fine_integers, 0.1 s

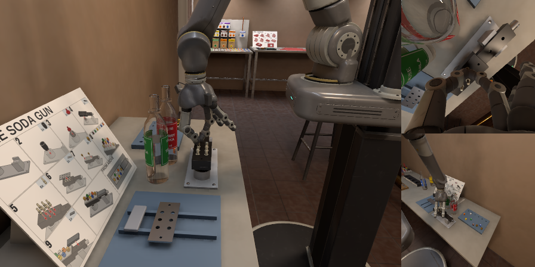R 432 121 117, -6 -6 -100, -69 -72 8, 0, tips 0 -9 175, 30 115 165, 0 7 178, -30 119 162. Base. Camera 298 879 451, 15 -91 -39, -98 -17 2
43154,12060,11691,28411,-11427,-450,0,0,-918,17519,3034,11514,16473,0,746,17794,-3034,11860,16243,0,0,0

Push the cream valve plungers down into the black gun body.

43112,12045,12247,28406,-11437,-465,0,0,-542,17351,3034,11532,16458,0,-84,17472,-3034,11887,16250,14,0,-3
